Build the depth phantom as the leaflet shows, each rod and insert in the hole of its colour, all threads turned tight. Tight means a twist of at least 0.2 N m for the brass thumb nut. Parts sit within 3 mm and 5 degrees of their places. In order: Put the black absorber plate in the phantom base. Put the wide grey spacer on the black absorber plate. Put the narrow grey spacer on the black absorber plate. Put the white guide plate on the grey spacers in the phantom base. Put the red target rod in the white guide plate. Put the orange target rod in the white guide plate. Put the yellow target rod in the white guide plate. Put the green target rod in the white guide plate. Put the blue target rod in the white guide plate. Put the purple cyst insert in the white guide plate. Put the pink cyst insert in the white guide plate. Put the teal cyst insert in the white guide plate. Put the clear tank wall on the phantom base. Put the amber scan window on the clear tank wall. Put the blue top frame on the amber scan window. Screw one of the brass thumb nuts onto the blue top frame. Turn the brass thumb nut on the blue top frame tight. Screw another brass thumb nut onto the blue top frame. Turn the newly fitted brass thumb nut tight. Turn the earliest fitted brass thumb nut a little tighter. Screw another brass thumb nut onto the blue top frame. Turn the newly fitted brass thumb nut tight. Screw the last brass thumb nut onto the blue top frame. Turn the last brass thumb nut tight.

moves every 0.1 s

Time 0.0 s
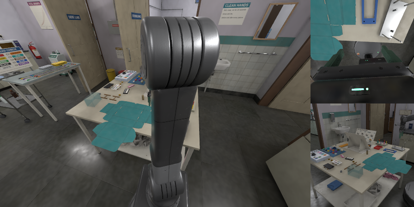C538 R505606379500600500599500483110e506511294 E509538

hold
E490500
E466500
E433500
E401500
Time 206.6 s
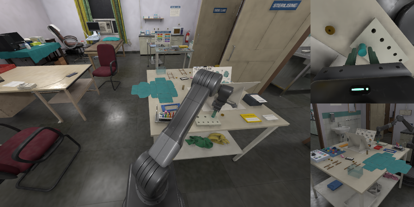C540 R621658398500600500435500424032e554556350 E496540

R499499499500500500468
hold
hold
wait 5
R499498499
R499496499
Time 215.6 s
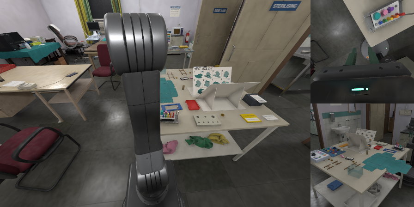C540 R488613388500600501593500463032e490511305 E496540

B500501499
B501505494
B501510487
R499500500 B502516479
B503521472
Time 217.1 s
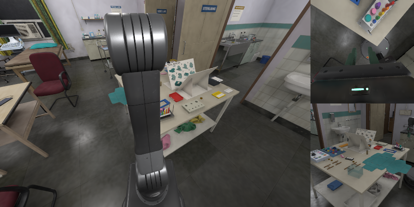C540 R488613388500600501593500463032e492511305 E496540

B513562418
B513563416
B513564415
B513565415
B514565414
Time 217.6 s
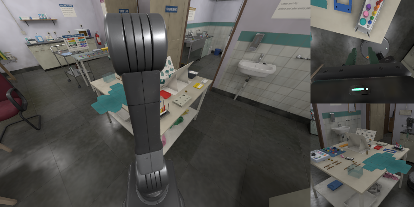C540 R488613388500600501593500463032e493511306 E496540

B514565414
B513564415
B512563417
B512561420
B512559422
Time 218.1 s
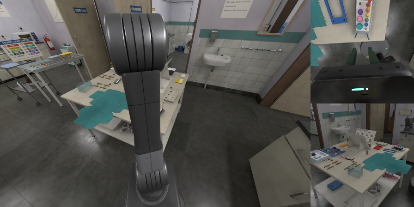C540 R488613388500600501593500463032e492511306 E496540

B511557425
B510554429
B510551434
B509547439
B508543444
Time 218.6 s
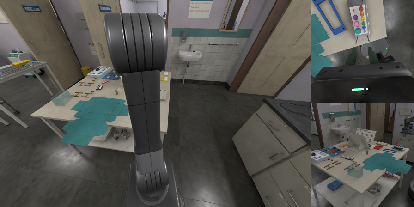C540 R488614388500600501593500463032e492511305 E496540

B507539449
B506534455
B505529461
B504524468
B502519475
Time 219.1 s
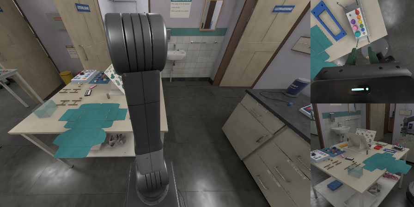C540 R488614388500600501593500463032e491511305 E496540

B501514482
B501509489
hold
B500505499
B499512500
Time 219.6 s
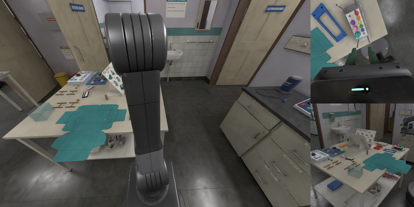C540 R488614388500600500593500463032e490511306 E496540

B499522500
B499531500
B499539500
B498546500
B498552500
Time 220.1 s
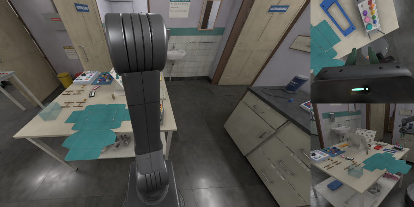C540 R488614388500600500593500463032e492511306 E496540

B497558500
B497563500
B497567500
B498569500
B497571500
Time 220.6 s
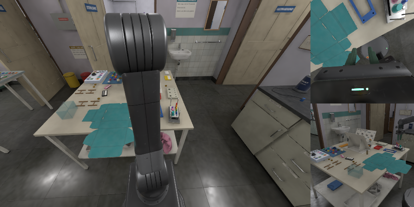C540 R488614388500600501593500463032e494511306 E496540

B497571500
B497571500
B497569500
B497566500
B498562500
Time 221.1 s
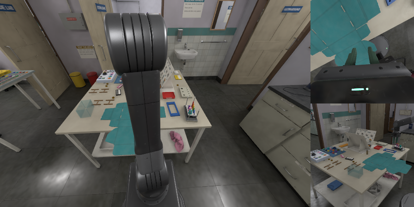C540 R488614388500600501593500463032e494511306 E496540

B498557500
B498551500
B498544500
B498537500
B499529500
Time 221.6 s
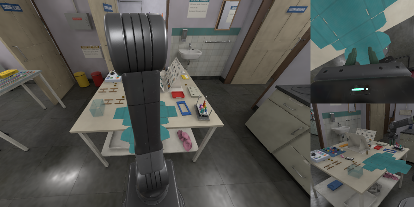C540 R488614388501600501593500463032e492511306 E496540

B499521500
B500512500
hold
hold
hold
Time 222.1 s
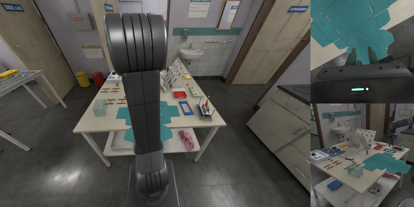C540 R488614388500600501593500463032e490511306 E496540

hold
hold
R492500502500499500540
R481501505500497500540
R467503510500495500540
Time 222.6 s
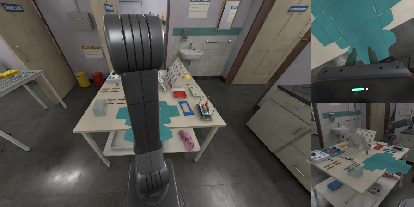C540 R483614389500600501594500465032e489512307 E496540

R456504513500493500540
R449505515500492500540
R448504515500492500534
R448504515500492501500
R449504515500493501500
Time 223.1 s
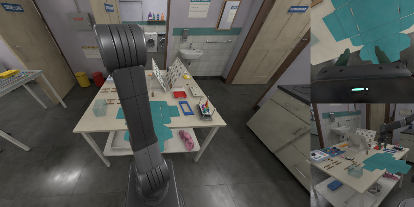C540 R456616398501600500598499479072e479515317 E496540

R449504515500493501500
R448504516500492501500
R449504516500492501500
R449505515500492501500
R449504515500492501500
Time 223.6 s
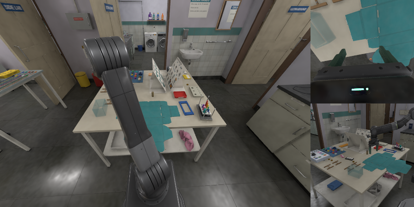C540 R431619406500600500600500492096e465523328 E496540

R449504515501492500500
R449504515501492500500
R449504515500492501500
R450504515500492501500
R450504515500492501500
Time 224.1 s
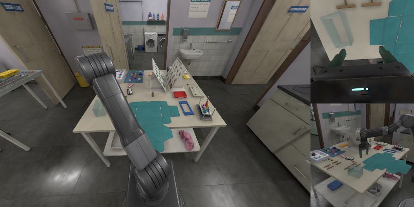C540 R400622416501600500600499508096e448536338 E496540

R449504514500493501500
R451505515500493501500
R458512512501493500500
R468518510501495500500
R481518505500497501500
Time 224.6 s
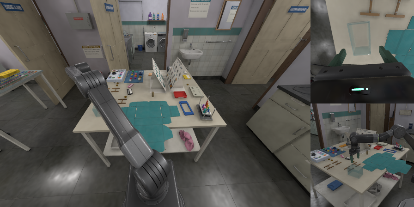C540 R378628422501600500598499520096e432555347 E496540

R494514502
R500507500
hold
R501499499
hold
R501500499
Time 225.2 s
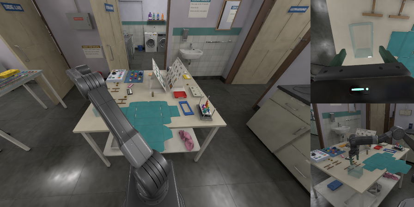C540 R377631423500600500598500520096e431558348 E496540

R501505499
R502513498
R502524498
R502530498
R501528498
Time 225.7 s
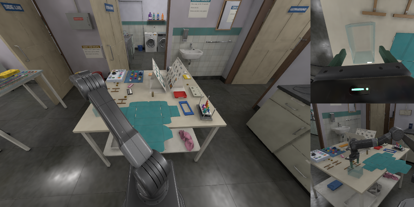C540 R378643422500600500598500520096e430560349 E496540

R501521498
R501516499
R501514499
R502513499
R501510499
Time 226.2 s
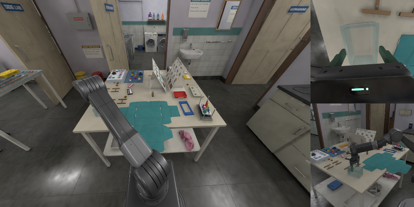C540 R378651422500600500598500520096e429562350 E496540

R501505499
hold
hold
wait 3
R501498499
R502498499
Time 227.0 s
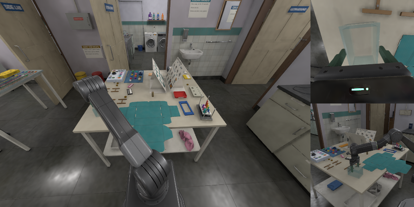C540 R378652422500600500598500520096e428563350 E496540

hold
hold
hold
R501498499501500500460
R501498499501500500460
R501499499500500500460
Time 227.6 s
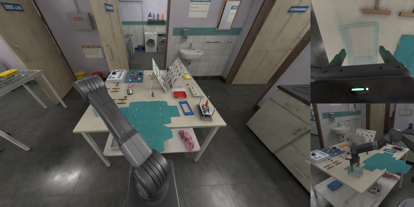C540 R378652422500600500598500520096e429562350 E496540

hold
R501500500500500500460
R501500499500500500490
R501499499500500500490
R501497499500500500490
R501491499
R501479499
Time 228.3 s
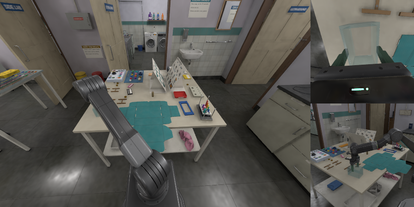C540 R378651422500600500598500520082e429562350 E496540

R501463499
R501446499
R503436499
R507436499
R519445499
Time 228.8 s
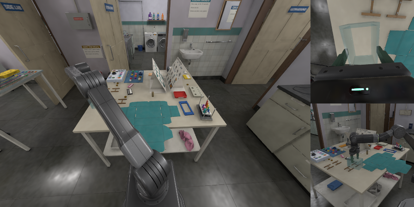C540 R379624422500600500598500520082e433554347 E496540

R534459498500501500500
R549474498500502500500
R559487498500502500500
R565495498500503500500
R567498497500503500500
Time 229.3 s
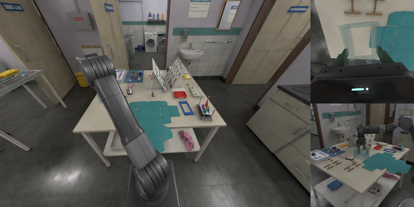C540 R401612422500600500598500518082e449537341 E496540

R566498497500502500500
R566498497500502500500
R566498497500503499500
R566498497500503499500
R566499498500502500500
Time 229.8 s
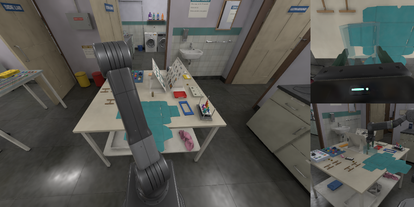C540 R436612420500600500599500513082e467526336 E496540

R566499498500502500500
R566498498500503499500
R566498497500503499500
R566498497500502500500
R565498498500502500500
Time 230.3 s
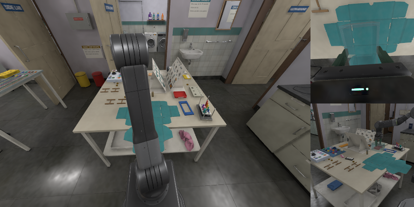C540 R474612419499600500600501508082e482521332 E496540

R565498498500503499500
R565499498500503499500
R566499498
R566498498500502500500
R565498498500503499500
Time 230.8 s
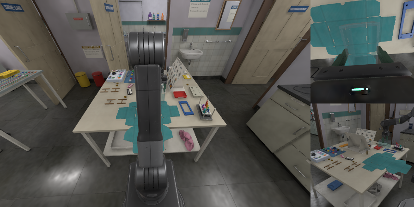C540 R509612418499600500600501504082e494520333 E496540

R565498498500503499500
R565499498500503499500
R565499498500503500500
R565499498500502500500
R565498498500502499500
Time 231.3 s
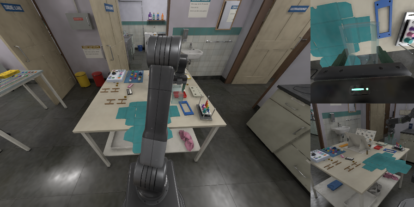C540 R541612417499600500600501499082e508524337 E496540

R564498497500503499500
R564499497
R564499497501502500500
R564499498501503499500
R564498498500503499500
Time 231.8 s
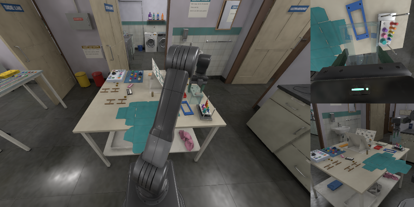C540 R579612416499600500600501494082e524532344 E496540

R564499498500503499500
R559507497
R548520497500502500500
R533534499
R517545500
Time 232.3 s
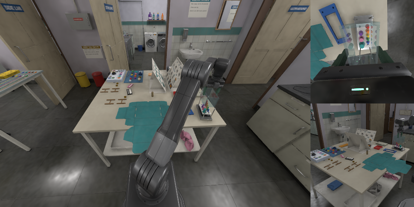C540 R607621415499600500600501490082e541546351 E496540

R506543499
R500532499
R498517499
R498506499
hold
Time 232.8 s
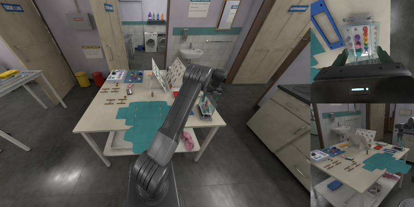C540 R609636415500600500600500491082e544551354 E496540

hold
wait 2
R498498499
R497498499
R497498499
hold
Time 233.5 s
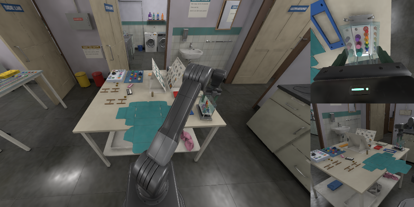C540 R608636415500600500600500491082e544550354 E496540

hold
R499502497
R498505496501500499500
R499507497
R499508499
R499513499
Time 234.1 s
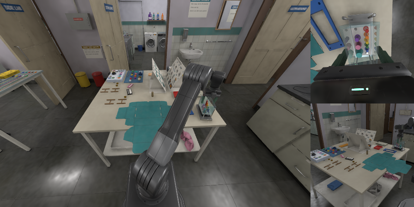C540 R608639414500600501600500491082e544550354 E496540

R499516499
R499514499
R499510499
R499504499
hold
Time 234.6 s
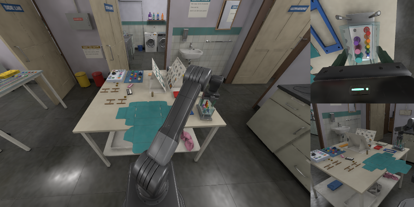C540 R608647414500600500600500491082e545553355 E496540

hold
hold
R499499499500500500514
hold
hold
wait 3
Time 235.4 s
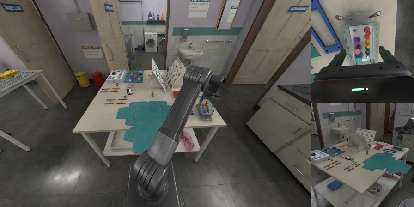C540 R608647414500600500600500491096e545553355 E496540

R499498499
R499490499
R498479499
R492464497501497500500
R482456494500491500500
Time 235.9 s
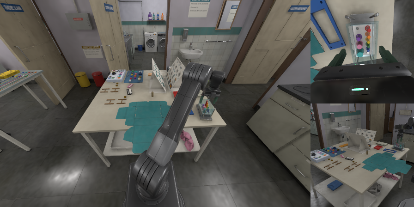C540 R607639414500600501600500492096e543549353 E496540

R467462489500484500500
R455475485500477500500
R448485484500473500500
R446490483500473500500
R446493483500473500500
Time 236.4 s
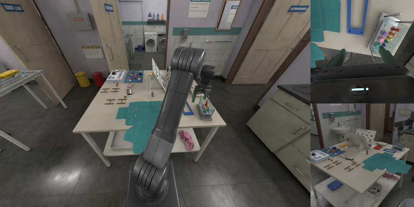C540 R581626407500600501593500537096e528532342 E496540

R446492483500472500500
R445492483499472500500
R445492483499472500500
R446492483500472500500
R446492483500472500500
